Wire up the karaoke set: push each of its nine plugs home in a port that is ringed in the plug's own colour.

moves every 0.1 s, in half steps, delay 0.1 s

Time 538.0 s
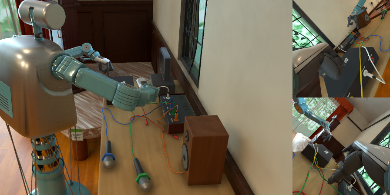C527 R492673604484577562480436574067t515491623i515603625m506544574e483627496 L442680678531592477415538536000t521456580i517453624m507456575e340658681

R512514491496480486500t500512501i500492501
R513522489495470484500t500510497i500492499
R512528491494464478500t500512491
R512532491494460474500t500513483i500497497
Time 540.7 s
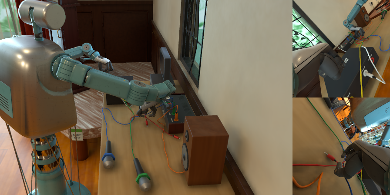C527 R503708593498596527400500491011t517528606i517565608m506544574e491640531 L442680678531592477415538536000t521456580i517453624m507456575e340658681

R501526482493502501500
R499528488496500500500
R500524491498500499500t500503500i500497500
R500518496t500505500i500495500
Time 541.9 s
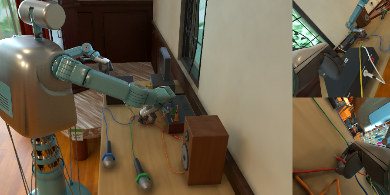C527 R503716588498597523400500492002t517534606i519557608m506543574e491642531 L442680678531592477415538536000t521456580i517453624m507456575e340658681

Ri503487493m500500497
Rm500500497
R499490502496498498500t502517490i504483489m500500497
R497472505492496498500t502519489i504482488m500500497
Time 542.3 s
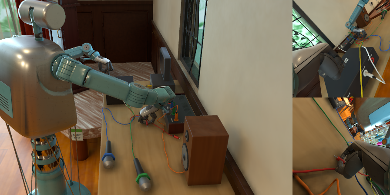C527 R503716588498597523400500492000t518535606i519556608m507544570e491642531 L442680678531592477415538536000t521456580i517453624m507456575e340658681

R494448511483492498500m500500497
R493428517476488498500m500500497
R490418527473484495500
R486412538472476489500m500501497
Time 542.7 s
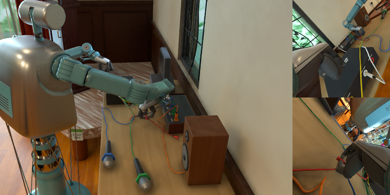C527 R502707590499599512401501487000t517536606i519556608m507544566e492638534 L442680678531592477415538536000t521456580i517453624m507456575e340658681

R481416549473468483500
R478426558475462480500
R473440563478458477500e492452595
R468452567478456477500e482444601
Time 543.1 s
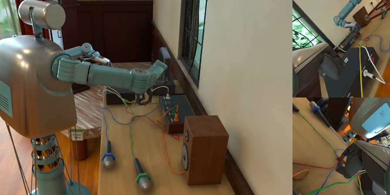C527 R499690599509599494406507466000t517536606i519556608m507545563e493631549 L442680678531592477415538536000t521456580i517453624m507456575e340658681

R460460565482454479500e475442598
R452468563486452479500e468446589
R446474557492450482500e465448577
R440482552497450485500e465450565
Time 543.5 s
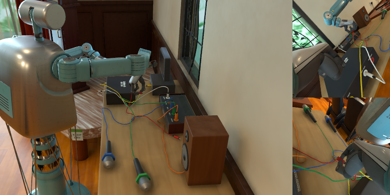C527 R490680614531594488428515432000t517536606i519556608m507545563e486617573 L442680678531592477415538536000t521456580i517453624m507456575e340658681

R434490546499448488500e463452555
R429496539499448488500e461456552
R427502531500448491500e464472546
R424508527500448491500e465486540
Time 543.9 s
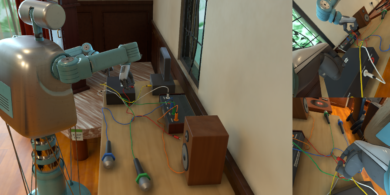C527 R479678622541591499455519413000t517536606i519556608m507545563e480609582 L442680678531592477415538536000t521456580i517453624m507456575e340658681

R419514524504448493500e466496538
R407522520505452498500e464498537
R402530518508456502500e465506536
R403532516509458505500e467512532
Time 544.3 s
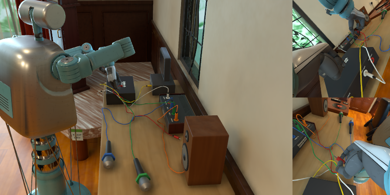C527 R462681628543589517491522403000t517536606i519556608m507545563e473608590 L442680678531592477415538536000t521456580i517453624m507456575e340658681

R407532511508462507500e469518529
R419528506508466507500e473526524
R436524504507474504500e482532517
R452520504505480503500e491536509
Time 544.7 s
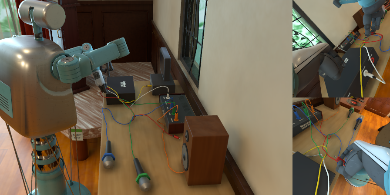C527 R443687631533589532517528406000t517536606i519556608m507545563e466611596 L442680678531592477415538536000t521456580i517453624m507456575e340658681

R471512503503488504500e495530504
R486504501501494503500e500516500
hold
hold
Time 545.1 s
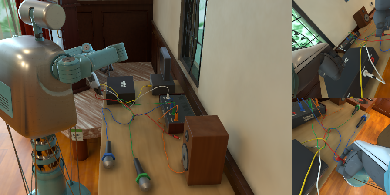C527 R435690632528588538526531408000t517536606i519556608m507545563e465617598 L442680678531592477415538536000t521456580i517453624m507456575e340659681

hold
R493506508504502502500e501516498 L506506489501500503500
R487512516508504502500e495536502 L515512476502500505500
R480520525510504503500e492548502 L524522463502500508500
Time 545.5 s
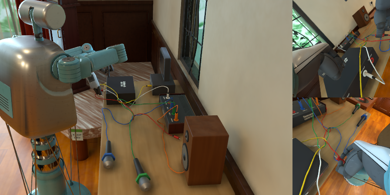C527 R434691633527588539525533409000t517536606i519556608m507545563e465618598 L442681677530593477414536536000t521456580i517453624m507456575e341659681

R474526531513504505500e486552504 L527530458503500511500
R473534538516506509500e484560500 L525534459505500512500
R475538541520506509500e485568494 L522534464504500509500
R482542542524502511500e492572485 L518530471503500506500
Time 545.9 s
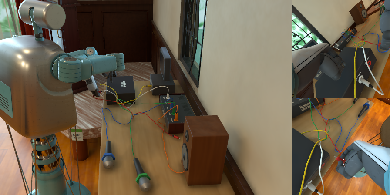C527 R429696640525585546520542412000t517536605i519556608m507545563e462629598 L447687668523595480412529537000t521456580i517453624m507456575e346660680

R486546543530498512500e499570477 L513524480502498505500
R493542537530496512500e506550476 L506512489
R497536530527496510500e509532480 L500504496502500501500
R498528524519498508500
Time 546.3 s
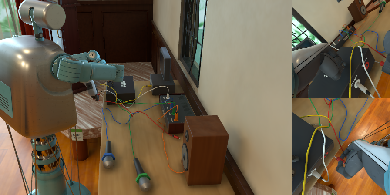C527 R427705649519576562517560422000t517536606i519556608m507545563e461642594 L450691665520596481411526537000t521456580i517453624m507456575e349661678

R500522516513498505500
R502512508
R499504502504500502500
hold
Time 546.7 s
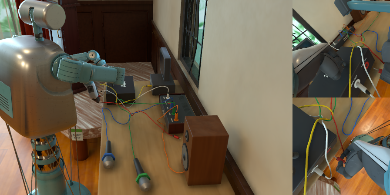C527 R427708652516572568516566427000t516536606i519556608m507545563e462645592 L450691665520596482411526538000t521456580i517453624m507456575e349661678

hold
hold
R508498502499502511500
R517496502498506521500 L500502500
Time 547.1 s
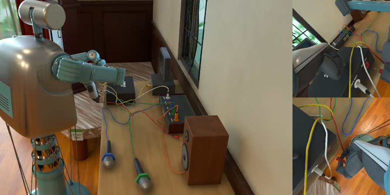C527 R427708653514572568513567427000t517536606i519556608m507545563e463645591 L449691665520596482411526538000t521456580i517453624m507456575e349661678

R521496502497508526500 L500510500
R520496502498508524500 L499518502
R518496501500504516500 L496520500
R515498501501502507500 L493520501500500500500
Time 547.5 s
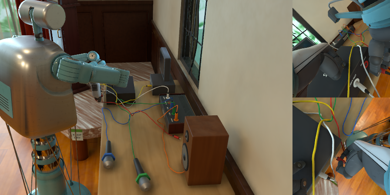C527 R430708653506574567500567426000t517536606i519556608m507545563e468646587 L449693665521596482411526537000t521456580i517453624m507456575e349661677

R514502503 L491526500
R512502504 L489532499i500499500
R508500502 Li500499500
hold
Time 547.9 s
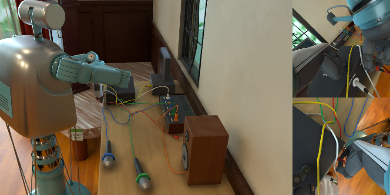C527 R433708653505574567498567426000t517536606i519556608m507545563e470646585 L449693665523596481412528537000t521456580i517451625m507456575e348662677

hold
R510500503t504521487i505479485
R516500504t504522486
R520498504i505479484
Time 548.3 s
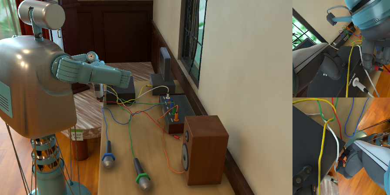C527 R433708653505574567498567426000t516536605i519556608m507545563e470646585 L449693665523595481412529537000t521456580i517452625m507456575e347662677

R522498505
R519498506
R523498508
R526498507
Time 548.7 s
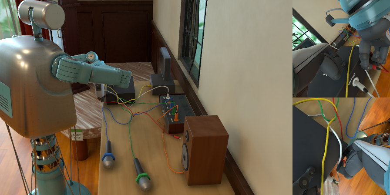C527 R435708653505574567498567426000t515537605i519556608m507545563e471645585 L449693665523595481412529537000t521456580i517451625m507456575e347662677

R529498509
hold
R519500508
R507500504 L496526498
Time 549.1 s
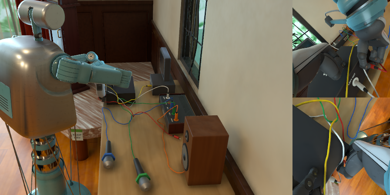C527 R436707653505574567498567426000t515537605i519556608m507545563e471645584 L449693665523595481412529537000t521456580i517451625m507456575e347662677

R498502499 L501518498i500501499
R496502500 L505504498
L507490499
L504488500
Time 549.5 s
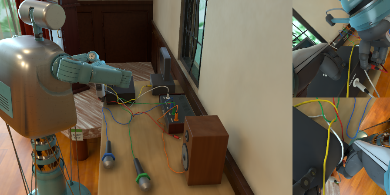C527 R436707653506574567498567426000t516536605i519556608m507545563e471645584 L449693665521596481411526537000t521456580i517454624m507456575e349662677

Li500499500
hold
Li500499500
Li500499500
Rt504519488i505480486m500500501 L500490500
Rt502510494i502491493m500499505 L499474502i499497501
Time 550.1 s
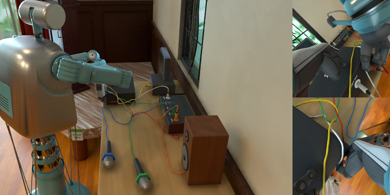C527 R436707653505574567498567426000t516536605i519556608m507545563e471645584 L450691665520596482411526537000t521456580i518455623m507456575e349661678

Rt502498500i500504499m500501507 L497460505502492496500
Rt501493502i499508500m500499509 L492456507502480492500i500498501
R498500499498500499500t501493502i499509500 L485454510505468487500
R499500497t500494501 L480454516504460484500i500498501
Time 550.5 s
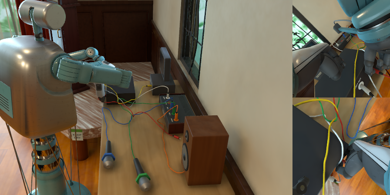C527 R435707653505574567498567426006t517532606i518561608m507544572e471645585 L449683666525596485409529529000t521456580i518454624m507456575e344660680

R498494495t500498500m500500502 L472458526505456482500
R498488487t500500499 L466468534505456482500
R494476478t500501500 L464476537506456481500
R488462468t500501500 L462484541508454481500
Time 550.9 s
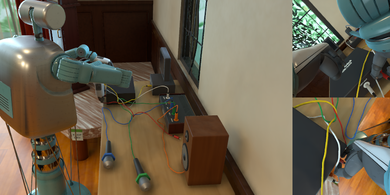C527 R435706652506575566499567425011t517528607i518566607m507543574e471645584 L444676671538592497408538506000t521456580i518453624m507456575e335662679

R487442457502504505500i500499500 L461490543507454483500
R487424448503514515500 L461492543505456482500
R501414444504524522500 L461494543505456482500
R523414444503528529500i500499500 L461494543508454481500
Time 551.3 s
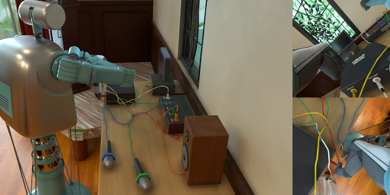C527 R432695644505574567492567427010t517529607i518565607m507543574e477642580 L437672681548586515416550479000t521456580i518453624m507456575e325669673

R551424448503530531500 L465496540509456484500
R574436451505532532500 L469498536507462488500
R587450449505532532500 L476500528504470488500
R588464443505532532500 L481500522503478490500
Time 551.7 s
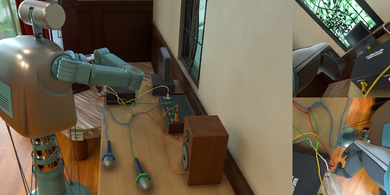C527 R444677631504572569459564435010t517529607i518565607m507543574e490637557 L428671690551579535434562457000t521456580i518453624m507456575e321679659

R587474436505532532500 L489500512503486495500
R584482429506532531500
R580490423506532531500
R576496418504530530500
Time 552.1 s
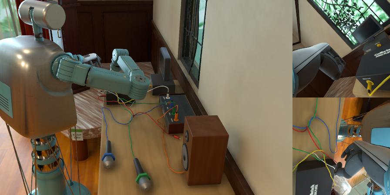C527 R459672619504570571435556448010t517529607i518565607m507543574e493636535 L426671693551576540440565452000t521456580i518453624m507456575e321681657

R570498422504528530500
R559498432505526525500
R547500446503520520500
R536502458502512513500
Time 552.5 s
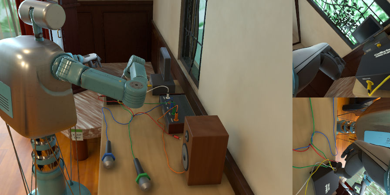C527 R475671602504568573415540467010t517529607i518565607m507543574e488629506 L426671693551576540440565452000t521456580i518453624m507456575e321681656

R521504473501506507500
R509502487
hold
hold
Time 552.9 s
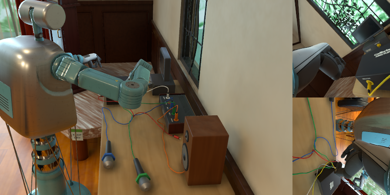C527 R478672597504568573411536471010t517529607i518565607m507543574e486627503 L426671693551576540440564452000t521456580i518453624m507456575e321681656

hold
Lt500500508i498491503
Lt498508529i497472505
Lt496532542i498456502
Lt495550532i499456498
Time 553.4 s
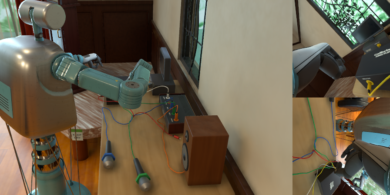C527 R479672597504568573412536471010t517529607i518565607m507543574e487628503 L426671693551576540440564452008t519465610i515428629m507456575e321681656

Lt497545514i500466495
Lt498528500
hold
hold
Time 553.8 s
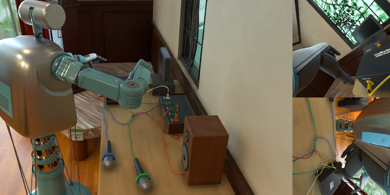C527 R479672597504568573412536471010t517529607i518565607m507543574e487628503 L426671693551576540440564452069t515510623i515396624m507456575e321681656

hold
hold
B500498495
B500493485
B501488474
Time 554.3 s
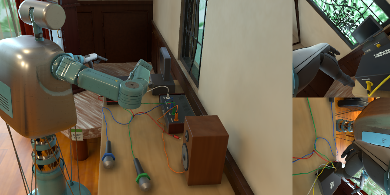C527 R479672596505568573411537472010t517529607i518565607m507543574e486628502 L428671692551576539440565453071t515512623i515395624m507456575e322681656

B501483464
B501478454
R500500500 L500500500 B500474445
B500471437
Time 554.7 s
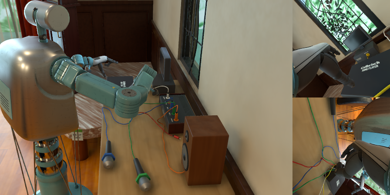C527 R489672573515568571408537485010t517529607i518565607m507543574e483628478 L452671675556576532434564462071t515512623i515395624m507456575e343681655

B500468431
B500466427
B500465423
B500464421
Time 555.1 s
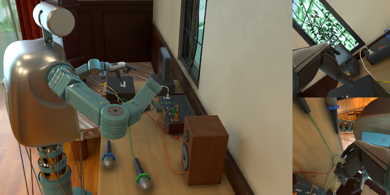C527 R497672540529568567407537502010t517529607i518565607m507543574e475628452 L481671648561576521428564475071t515512623i515395624m507456575e365681650

B500464422
B499464424
B499466427
B500469431
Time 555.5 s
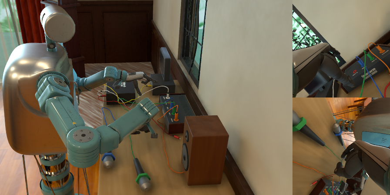C527 R498672498544568559410536524010t517529607i518565607m507543574e456628418 L508671606564577506424564493071t515512623i515395624m507456575e396681636

B500472437
B501475445
B501479455
B501483464
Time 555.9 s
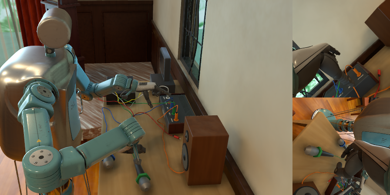C527 R492672466554568550416536540010t517529607i518565607m507543574e435628394 L521671571564576494424564507071t515512623i515395624m507456575e418681619

B500488474
B500493485
hold
hold
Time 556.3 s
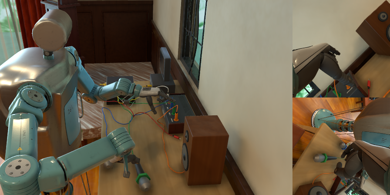C527 R488672454557568546419536546010t517529607i518565607m507543574e424628385 L524671557564576490425564512071t515512623i515395624m507456575e427681611

hold
hold
hold
hold
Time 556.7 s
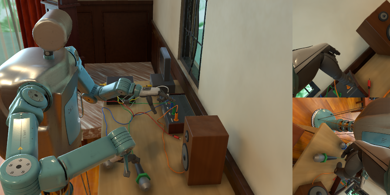C527 R489672455557568546419536546010t517529607i518565607m507543574e424628385 L524671558564576490425565512071t515512623i515395624m507456575e426681611

hold
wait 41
L506508497504496505500t500490501i500504501
L511516492508492511500t500485501i500510501
L518522487509488516500t500485498i500513501
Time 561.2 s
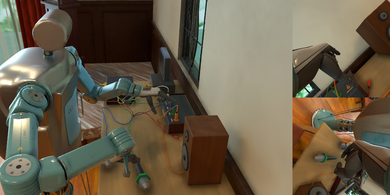C527 R489672455557568546419537546010t517529607i518565607m507543574e424628385 L525672558563577491424564512068t515509623i515397625m507456575e427681610

L521530486512486520500t500487491i500510498
L525536484516484525500t501487483i500510490
L526540485517482527500t501491486i501512483
L528542486518480530500t501490491i501510485
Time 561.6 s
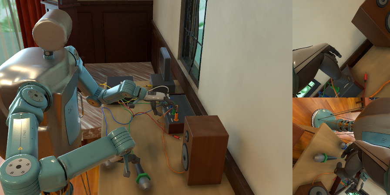C527 R489672455557568546419537546010t517529607i518565607m507543574e424628385 L528678556552586504415551509039t516489615i515414623m507456575e435682601

L529544488518480530500t501490497i501509492
L528544490519480528500t500497499i500501499e554478454
L525544495517482527500t500491498i501509497m500500497e558468472
L524546502517482527500t500499500i501505500m500500499e560460485
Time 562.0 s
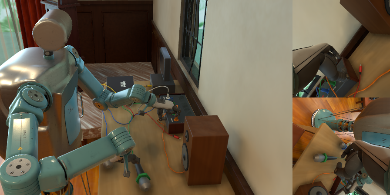C527 R489672455557568546419537546010t517529607i518565607m507543574e424628385 L534688554528593523404529500023t517478607i516425608m507456575e449677589

L524548506516480529500e555460478
L522548510519480528500t500502501i500500501m500500501
L519548508517482527500t500496499i501506498m499500500
L514544508514484524500t501488496i502513494m500500497
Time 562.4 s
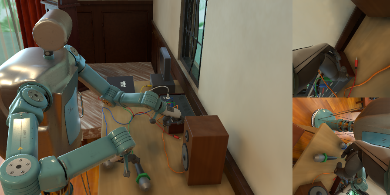C527 R489672455557568546419537546010t517529607i518565607m507543574e424628385 L538697555508593536401512491018t517477607i517430608m507456574e457672584

L509540509509488516500t500501500i499498500m500500501
L502534508504494509500t500504501i499494502
L501528507m500500502
L501516503500500500500
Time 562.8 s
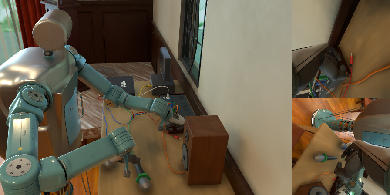C527 R489672455557568546419536546010t517529607i518565607m507543574e424628385 L539706557492590543402500482014t517473606i517433607m506456574e461668577

hold
L500502500
hold
hold
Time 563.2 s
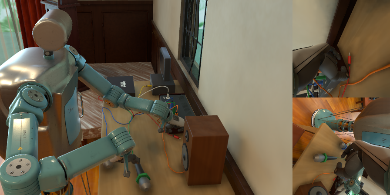C527 R489672455557568546419536546010t517529607i518565607m507543574e424628385 L539708558492590543402500482017t517476606i517431607m506456574e461669577

hold
hold
L500498500
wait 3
L501518507
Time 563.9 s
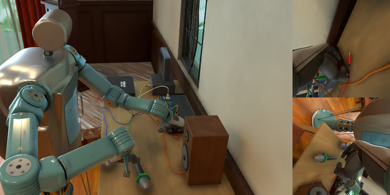C527 R489672455557568546419536546010t517529607i518565607m507543574e424628385 L539708558492590543402500482017t517476606i517431607m506456574e461669577

L501536512
L501542510
L500534504
L500524500
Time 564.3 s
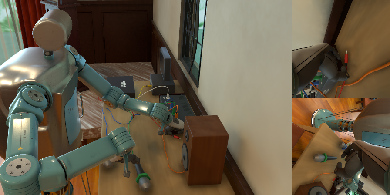C527 R489672455557568546419536546010t517529607i518565607m507543574e424628385 L539713559492590543402500482017t517476606i517431607m506456574e460670578

L497514496
L490506490494498499500
L483502482488496498500
L478502477484494496500
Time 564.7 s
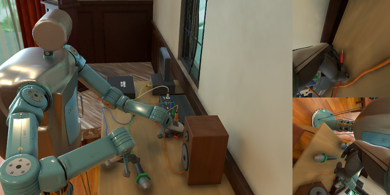C527 R489672455557568546419536546010t517529607i518565607m507543574e424628385 L538716558492591541402500481017t517476606i517431607m506456574e458672577

L475502475480492496500
L473502474478488495500
L474502477476486494500i500500501
L477502479478488495500
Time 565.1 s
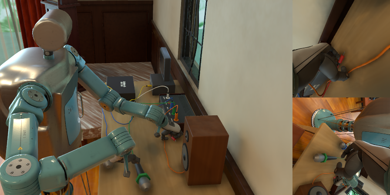C527 R489672455557568546419536546010t517529607i518565607m507543574e424628385 L533717552494596526403501475017t517476606i517431607m506456574e453676578

L482500483480488496500
L491494491482490495500
L500484500481490494500e494504515
L503464511476482489500e500498534
